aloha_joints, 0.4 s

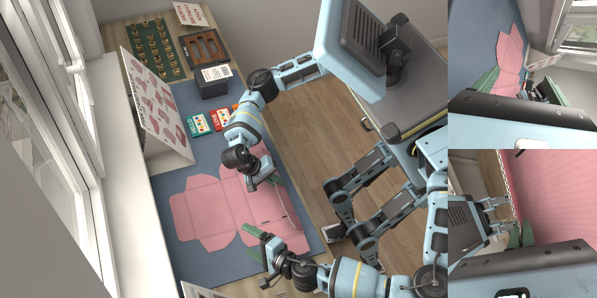R joints 97 15 -80 75 -68 96 -22, 423 -12 34, -66 26 -70, 72 -3 -69, 4. L joints 100 59 -88 95 -24 22 -5, 607 191 114, 47 -83 -30, 0 -34 94, 90. Torso joints 359. Base. Camera 812 767 1326, -15 -60 -79, -95 30 -4
[1.737, 1.026, -1.530, 1.660, -0.412, 0.387, -0.082, 0.82, 1.697, 0.269, -1.394, 1.317, -1.187, 1.670, -0.389, 0.04, 0.359, 0.000, 0.000, 0.000]

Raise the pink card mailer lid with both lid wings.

[1.738, 1.026, -1.531, 1.660, -0.413, 0.386, -0.081, 0.82, 1.792, 0.413, -1.477, 1.808, -1.539, 1.411, -0.141, 0.00, 0.358, 0.000, 0.000, 0.000]
